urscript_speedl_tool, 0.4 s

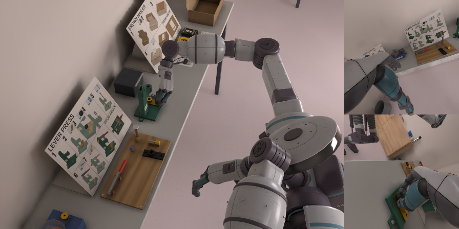R -78 1428 1314, -42 90 -14, 11 -10 -99, 8, tips 18 38 153, 26 79 154, 9 54 83. L 143 1114 639, 0 100 0, 100 0 -6, 119, tips 21 14 152, 30 -130 154, 6 -130 154. Base. Camera 1460, -1 76 65, 100 1 0

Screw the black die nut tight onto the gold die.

speedl(in_tool([0.001, 0.003, -0.001, 0.25, -0.07, 0.49]), a=5) # right
rq_move(255) # right
set_thumb([0.005, 0.002, -0.002]) # right
set_index([0.000, 0.000, 0.000]) # right
set_middle([0.000, 0.000, -0.008]) # right
speedl(in_tool([0.000, 0.000, 0.000, 0.00, 0.00, 0.00]), a=5) # left
rq_move(0) # left
set_thumb([0.000, 0.000, 0.000]) # left
set_index([0.000, 0.000, 0.000]) # left
set_middle([0.000, 0.000, 0.000]) # left
set_base([0.000, 0.000, 0.000])
